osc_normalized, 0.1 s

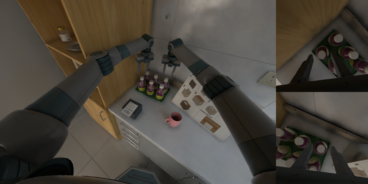R 855 -88 215, 31 -4 -95, -15 -99 0, 57. L 836 124 215, 16 10 -98, 54 -84 0, 57. Base. Head 12 46. Camera 137 16 699, 68 14 -72, 21 -98 0

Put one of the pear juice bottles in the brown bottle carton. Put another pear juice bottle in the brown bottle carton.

[0.001, -0.001, -0.060, 0.000, 0.000, 0.000, 0.11, 0.000, 0.003, -0.061, 0.000, 0.000, 0.000, 0.11, 0.000, 0.000, 0.000, 0.000, 0.000]
